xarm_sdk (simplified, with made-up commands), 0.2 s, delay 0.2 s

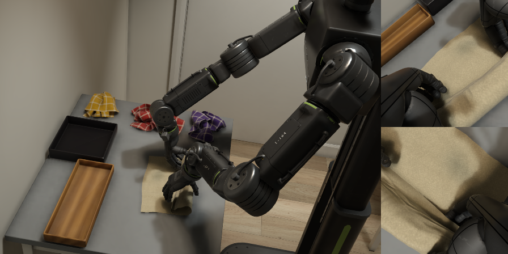R 394 -35 38, -88 12 -46, 47 0 -88, 40, tips 14 12 105, 17 65 105, 4 65 105, -11 65 102, -23 62 92. L 391 94 39, -28 -12 -95, -96 -1 29, 68, tips 13 1 104, 18 -79 105, 4 -79 105, -11 -80 102, -23 -78 91. Base. Camera 336 1093 1111, 5 -78 -63, -98 -15 11
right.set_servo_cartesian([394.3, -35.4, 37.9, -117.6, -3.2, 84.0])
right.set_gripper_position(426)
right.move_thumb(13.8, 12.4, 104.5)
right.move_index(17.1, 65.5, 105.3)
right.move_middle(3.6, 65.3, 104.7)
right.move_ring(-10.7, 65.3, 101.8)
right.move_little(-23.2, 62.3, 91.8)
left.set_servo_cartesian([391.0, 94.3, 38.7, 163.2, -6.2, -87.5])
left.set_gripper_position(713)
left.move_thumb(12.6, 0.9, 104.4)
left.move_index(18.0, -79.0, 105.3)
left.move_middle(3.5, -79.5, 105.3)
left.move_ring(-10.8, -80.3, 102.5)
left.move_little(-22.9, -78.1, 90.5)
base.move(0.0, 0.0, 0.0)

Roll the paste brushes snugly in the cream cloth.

right.set_servo_cartesian([393.9, -36.3, 37.0, -117.6, -3.2, 84.0])
right.set_gripper_position(268)
right.move_thumb(13.8, 26.5, 102.4)
right.move_index(17.0, 59.2, 104.6)
right.move_middle(3.7, 62.9, 104.3)
right.move_ring(-10.3, 64.1, 102.3)
right.move_little(-23.1, 62.1, 91.8)
left.set_servo_cartesian([389.8, 93.9, 36.4, 182.4, -6.5, -89.7])
left.set_gripper_position(639)
left.move_thumb(12.6, -2.9, 104.9)
left.move_index(18.0, -77.0, 105.8)
left.move_middle(3.6, -77.2, 105.3)
left.move_ring(-10.9, -78.2, 102.5)
left.move_little(-22.9, -79.6, 90.0)
